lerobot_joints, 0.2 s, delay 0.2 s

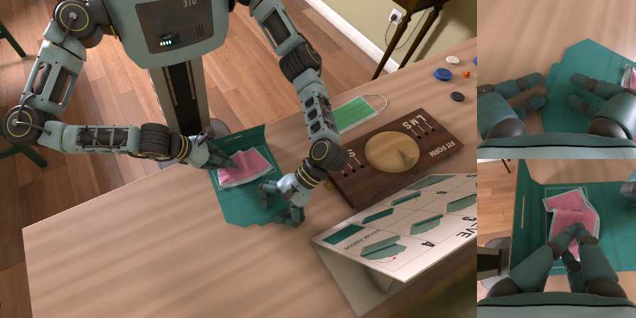R joints 49 48 -64 116 83 -53 62, 425 -18 34, 10 71 -70, 99 -13 1, 0, tips 19 23 127, 19 34 141, -19 10 140, -19 -9 140. L joints 61 13 -49 48 84 -72 39, 623 27 13, 8 -66 -74, -94 -30 16, 32, tips 18 24 109, 19 -24 109, -19 -24 108, -19 24 109. Torso joints 608. Base. Camera 823 -161 716, -47 23 -85, 43 90 0
{"right_j1.pos": 48.9, "right_j2.pos": 48.4, "right_j3.pos": -64.0, "right_j4.pos": 115.9, "right_j5.pos": 83.1, "right_j6.pos": -53.4, "right_j7.pos": 61.6, "right_grip.pos": 0, "right_thumb_x.pos": 18.7, "right_thumb_y.pos": 23.1, "right_thumb_z.pos": 127.0, "right_index_x.pos": 18.6, "right_index_y.pos": 34.4, "right_index_z.pos": 141.0, "right_middle_x.pos": -18.6, "right_middle_y.pos": 10.1, "right_middle_z.pos": 139.7, "right_ring_x.pos": -18.6, "right_ring_y.pos": -9.3, "right_ring_z.pos": 139.6, "left_j1.pos": 61.1, "left_j2.pos": 12.7, "left_j3.pos": -49.0, "left_j4.pos": 47.7, "left_j5.pos": 84.3, "left_j6.pos": -72.2, "left_j7.pos": 39.2, "left_grip.pos": 29, "left_thumb_x.pos": 18.5, "left_thumb_y.pos": 24.3, "left_thumb_z.pos": 109.2, "left_index_x.pos": 18.6, "left_index_y.pos": -24.1, "left_index_z.pos": 109.3, "left_middle_x.pos": -18.6, "left_middle_y.pos": -23.9, "left_middle_z.pos": 108.3, "left_ring_x.pos": -18.6, "left_ring_y.pos": 24.2, "left_ring_z.pos": 109.4, "t1.pos": 607.9, "forward.pos": 0.0, "left.pos": 0.0, "turn_left.pos": 0.0}

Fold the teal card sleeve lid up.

{"right_j1.pos": 48.5, "right_j2.pos": 47.9, "right_j3.pos": -64.5, "right_j4.pos": 114.9, "right_j5.pos": 83.2, "right_j6.pos": -53.5, "right_j7.pos": 60.6, "right_grip.pos": 0, "right_thumb_x.pos": 18.7, "right_thumb_y.pos": 35.2, "right_thumb_z.pos": 117.3, "right_index_x.pos": 18.6, "right_index_y.pos": 13.5, "right_index_z.pos": 140.0, "right_middle_x.pos": -18.6, "right_middle_y.pos": 11.0, "right_middle_z.pos": 139.8, "right_ring_x.pos": -18.6, "right_ring_y.pos": -19.3, "right_ring_z.pos": 139.7, "left_j1.pos": 60.2, "left_j2.pos": 15.8, "left_j3.pos": -50.5, "left_j4.pos": 54.0, "left_j5.pos": 85.5, "left_j6.pos": -72.2, "left_j7.pos": 42.8, "left_grip.pos": 29, "left_thumb_x.pos": 18.5, "left_thumb_y.pos": 24.2, "left_thumb_z.pos": 109.6, "left_index_x.pos": 18.6, "left_index_y.pos": -24.4, "left_index_z.pos": 109.4, "left_middle_x.pos": -18.6, "left_middle_y.pos": -24.5, "left_middle_z.pos": 109.1, "left_ring_x.pos": -18.6, "left_ring_y.pos": 23.8, "left_ring_z.pos": 109.7, "t1.pos": 606.6, "forward.pos": 0.1, "left.pos": 0.0, "turn_left.pos": 0.0}
